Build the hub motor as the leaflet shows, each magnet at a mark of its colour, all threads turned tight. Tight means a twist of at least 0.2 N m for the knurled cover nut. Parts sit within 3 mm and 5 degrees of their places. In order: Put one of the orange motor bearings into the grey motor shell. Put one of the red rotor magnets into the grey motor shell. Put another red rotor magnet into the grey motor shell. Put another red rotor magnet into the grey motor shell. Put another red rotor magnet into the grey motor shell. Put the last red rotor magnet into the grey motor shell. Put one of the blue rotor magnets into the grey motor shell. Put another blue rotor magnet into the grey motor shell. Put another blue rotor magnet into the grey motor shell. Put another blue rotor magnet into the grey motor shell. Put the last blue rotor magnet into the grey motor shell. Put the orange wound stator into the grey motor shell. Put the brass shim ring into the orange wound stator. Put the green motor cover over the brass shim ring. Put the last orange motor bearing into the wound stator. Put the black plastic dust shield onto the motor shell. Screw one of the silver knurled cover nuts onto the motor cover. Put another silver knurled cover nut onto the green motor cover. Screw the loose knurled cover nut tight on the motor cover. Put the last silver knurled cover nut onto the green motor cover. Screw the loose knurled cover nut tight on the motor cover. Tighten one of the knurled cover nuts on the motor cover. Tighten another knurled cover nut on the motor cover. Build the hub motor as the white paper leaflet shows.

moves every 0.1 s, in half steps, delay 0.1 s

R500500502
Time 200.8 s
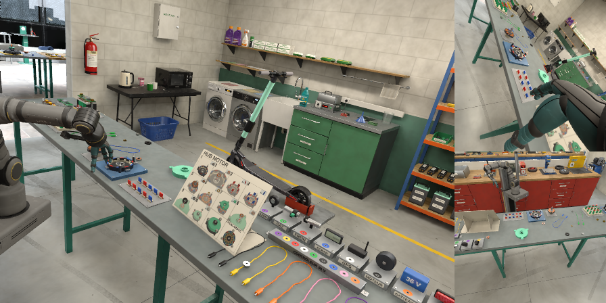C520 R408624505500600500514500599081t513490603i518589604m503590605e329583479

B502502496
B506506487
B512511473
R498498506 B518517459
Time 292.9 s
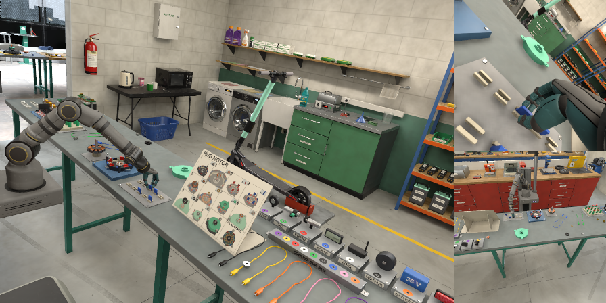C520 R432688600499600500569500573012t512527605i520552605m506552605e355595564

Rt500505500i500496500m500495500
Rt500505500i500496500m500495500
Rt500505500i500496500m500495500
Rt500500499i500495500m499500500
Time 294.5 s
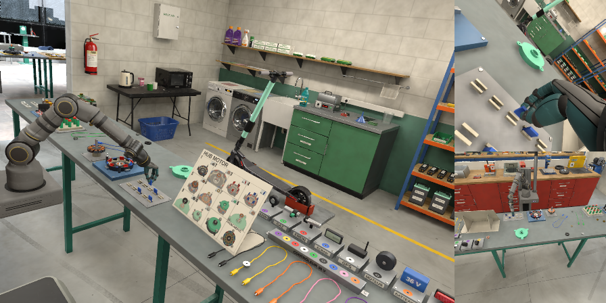C520 R431677601500600500568500573000t512534604i520546605m505546605e350591565

R442426577500490500500
R423454602500486500500
R412478618500484500500
R407492627500484500500
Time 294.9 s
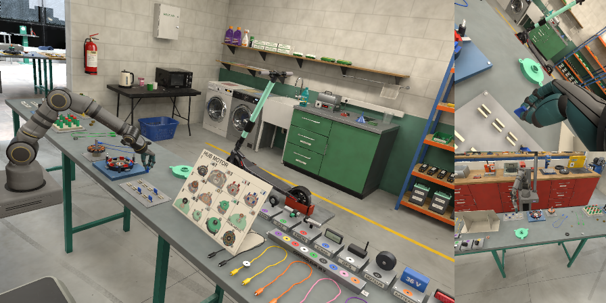C520 R422667614500600500564500577000t512534604i520546605m505546605e342586568

R403498631500482500500
R403500631502482500500
R401500631502482500500i497490496
R401500631502482500500
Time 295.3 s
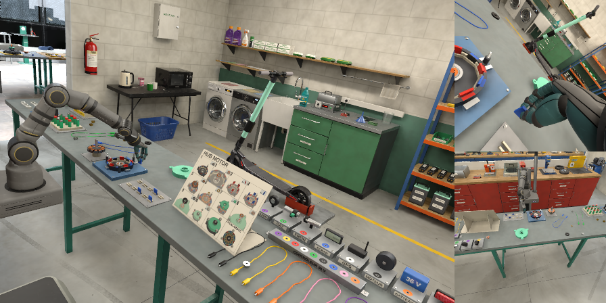C520 R407667634500600500557500582000t512534604i520546605m505546605e337585572

R403500631502482498500
R403500631502482500500
R410508622502484500500
R423526602502486500500
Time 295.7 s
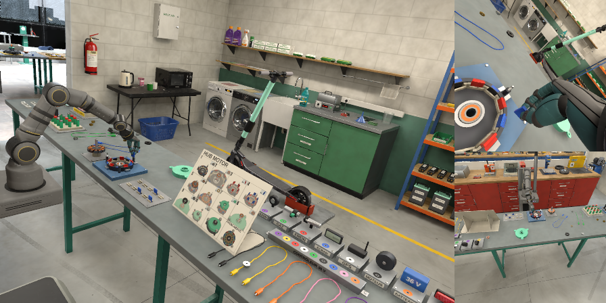C520 R393668653500600501549499587000t512534604i519547605m504546605e333586579

R442546577
R466560546
R483558523500496500500
R494542508
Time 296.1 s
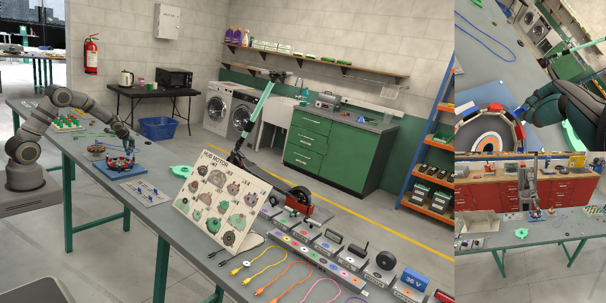C520 R385675663500600501545499589000t512534604i519547605m504546605e334589585

hold
hold
hold
hold
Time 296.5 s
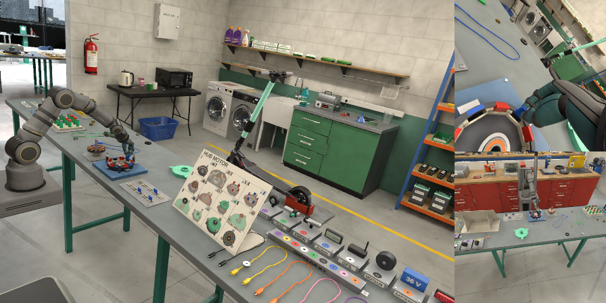C520 R385678663500600501545499589000t512534604i519547605m504546605e335590585

Rt501519492
R504500500498496502500
R504500500494492504500
R506504500492492504500
R504506500
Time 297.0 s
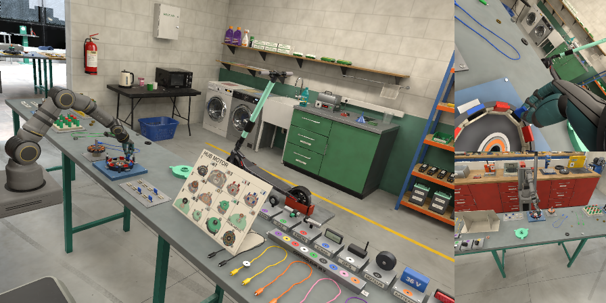C520 R385678663499600500543501590000t512534604i519546605m504546605e336591586

R502508500
R502508500
R502508502
R502510502
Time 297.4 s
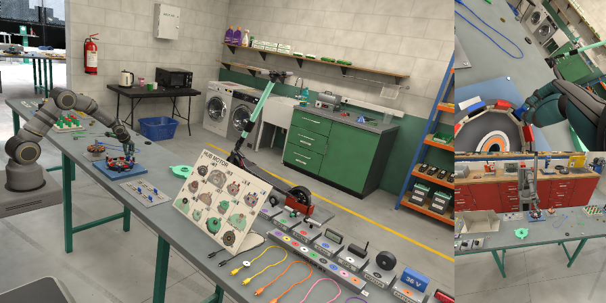C520 R385679663499600497541503591000t512534604i519546605m504546605e336592587

R502512502
R502512502
R502512500
R502512500
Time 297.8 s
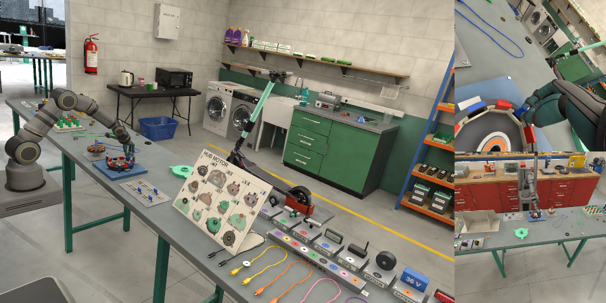C520 R386681664499600497541503591000t512534604i519546605m504546605e337592588

hold
hold
hold
hold
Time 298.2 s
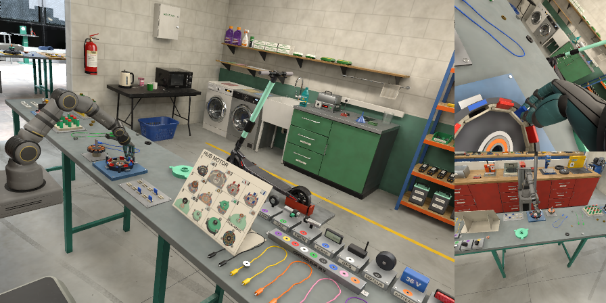C520 R386682664499600497541503591000t512534604i519546605m504546605e337593588

Rt500511496i500494498m500494497
Rt500502500i500499500m500499500
Rt500499500i500501500m500501500
Rt500499500i499502500m500502500
Rt500499499m500502499
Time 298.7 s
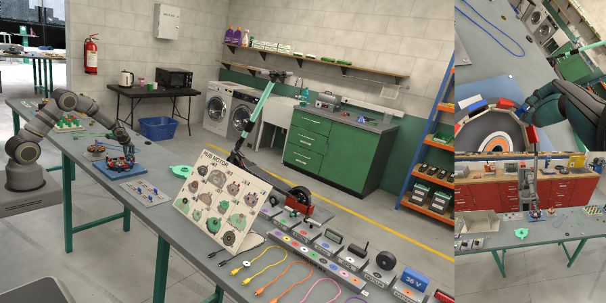C520 R386682664499600497541503591004t512531605i519548605m505547605e337593588

Rt500498500i500503500m500503500
Rt500496500i500503500m500504500
Rt500497500
Rt500497500
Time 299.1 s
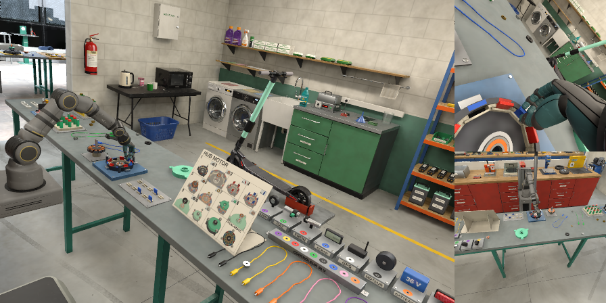C520 R386682664499600497541503591010t511528605i519551605m505551605e337593588

Rt501498500i501501500
R502490498t501499500m501500500
R502464498
R507438488
R518422463502504500500
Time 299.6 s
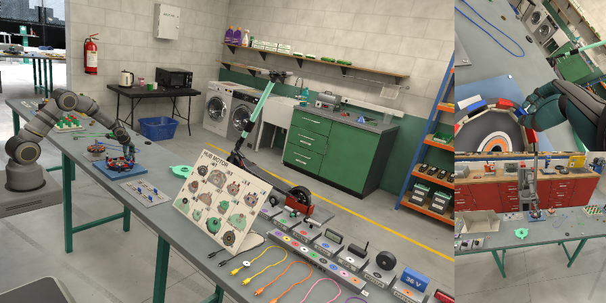C520 R386680664499600497541503591013t512527605i519552605m505552605e336592587

R534426430502508500500
R552448393502514500500e485462439
R565472367500516500500
R572490353500518500500
